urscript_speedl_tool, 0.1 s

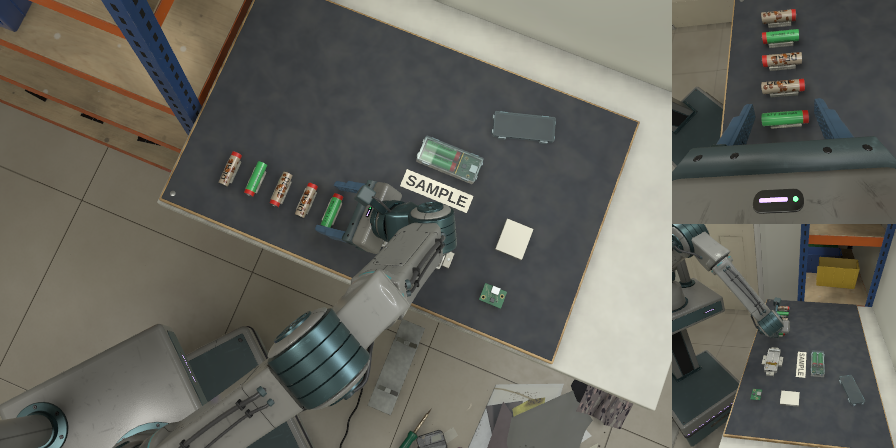R -4 1291 271, -69 66 29, 39 0 92, 74. Camera 1347, 0 98 18, 100 0 0

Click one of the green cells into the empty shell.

speedl(in_tool([-0.013, -0.001, 0.013, 0.00, 0.00, 0.00]), a=5)
rq_move(83)
